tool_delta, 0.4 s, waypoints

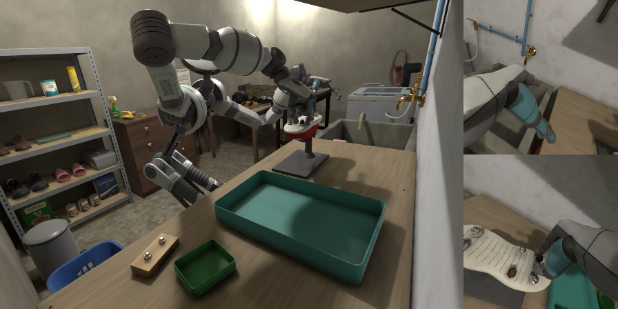R 254 245 910, 1 100 0, 74 -1 -68, 13, tips 21 34 153, 23 82 155, 8 54 93. L 514 246 1363, 1 68 -73, -100 3 2, 119, tips 21 13 152, 30 -130 154, 6 -130 154. Camera 467, -3 37 93, 100 8 0

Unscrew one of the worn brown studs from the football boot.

R500500498500500500493t500504500i500498500m500500500 L500500500
